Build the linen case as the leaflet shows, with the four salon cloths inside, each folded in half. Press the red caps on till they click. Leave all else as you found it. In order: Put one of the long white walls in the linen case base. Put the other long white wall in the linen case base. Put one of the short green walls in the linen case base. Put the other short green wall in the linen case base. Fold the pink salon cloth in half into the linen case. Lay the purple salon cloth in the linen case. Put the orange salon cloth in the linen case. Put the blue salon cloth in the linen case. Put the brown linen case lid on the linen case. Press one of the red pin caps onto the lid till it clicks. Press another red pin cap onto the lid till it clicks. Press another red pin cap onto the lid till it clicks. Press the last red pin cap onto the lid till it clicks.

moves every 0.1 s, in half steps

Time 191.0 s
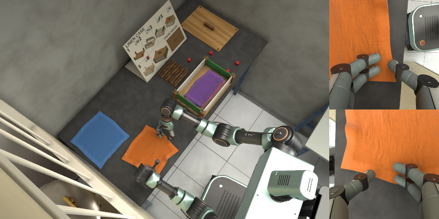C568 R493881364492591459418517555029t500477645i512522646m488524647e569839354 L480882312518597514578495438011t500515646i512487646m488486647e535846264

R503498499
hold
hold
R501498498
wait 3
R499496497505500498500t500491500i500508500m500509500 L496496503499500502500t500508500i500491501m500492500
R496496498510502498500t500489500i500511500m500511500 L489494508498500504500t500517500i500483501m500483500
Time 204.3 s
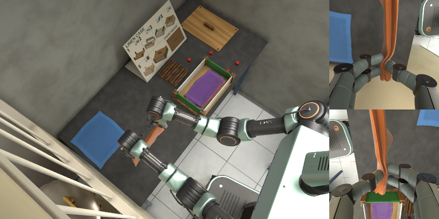C568 R486821363498600502419498559003t500491643i512512646m488511645e563772338 L459821326499600501581502442001t500509643i512491645m488491645e522763275

hold
hold
hold
hold
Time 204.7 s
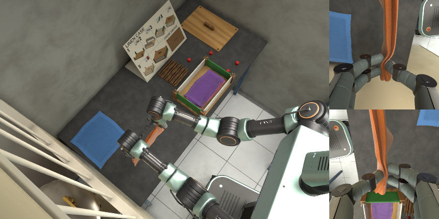C568 R486821363498600502419498559003t500491643i512512646m488511645e563772338 L459821326499600501581502442001t500509643i512491645m488491645e522763275

hold
hold
hold
hold
hold
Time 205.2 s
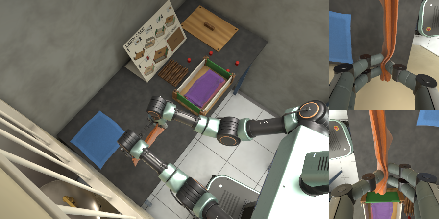C568 R486821363498600502419498559003t500491643i512512646m488511645e563772338 L459821326499600501581502442001t500509643i512491645m488491645e523763275

hold
hold
B502499499
B508496496
B518490491
